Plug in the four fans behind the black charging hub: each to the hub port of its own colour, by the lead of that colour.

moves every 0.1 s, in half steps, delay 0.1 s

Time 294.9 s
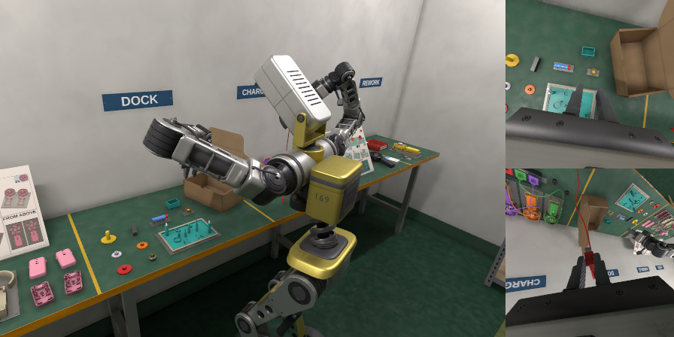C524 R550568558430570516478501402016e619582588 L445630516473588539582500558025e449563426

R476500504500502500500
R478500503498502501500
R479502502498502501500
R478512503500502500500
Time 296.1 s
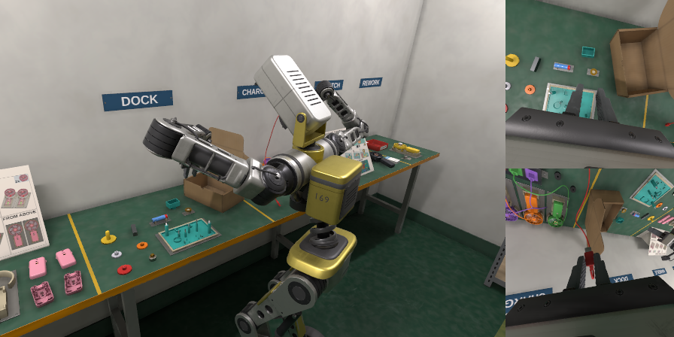C524 R539588575431569521471499404016e628597584 L445630516473588539582500558025e449563426

R536566594502522503500e546564443
R542572589502524503500e544558435
R543576584502526503500
R545580578502528503500
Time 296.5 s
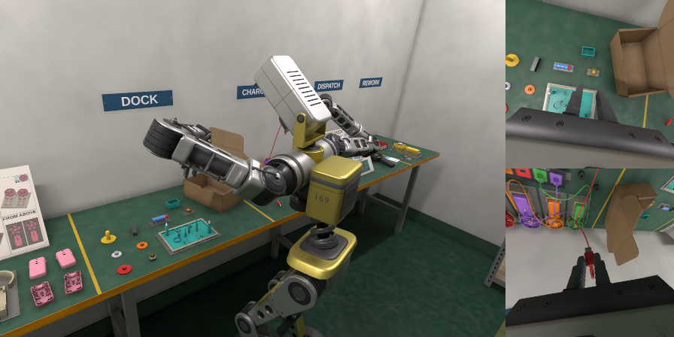C524 R547605597434568533455499411016e640614568 L445630516473588539582500558025e449563426

R546586573501530502500
R541592566503530501500e524534439
R538596561504530502500e517528446
R535600556502528503500e515524450
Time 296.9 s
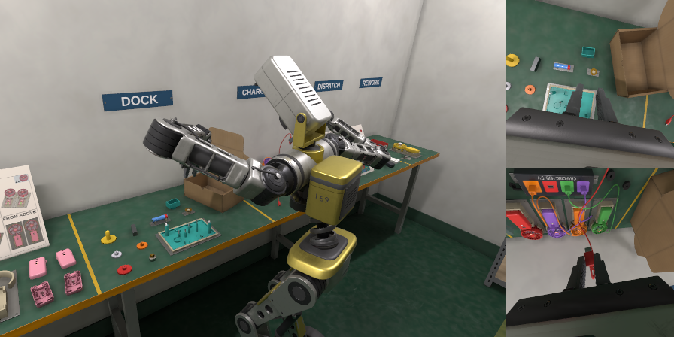C524 R555622611440566545439500421016e645619558 L445630516473588539582500558025e449563426

R532604548502528503500e510522457
R525602538504524502500e502524467
R520598530503518501500
R514586522500512500500e503500491
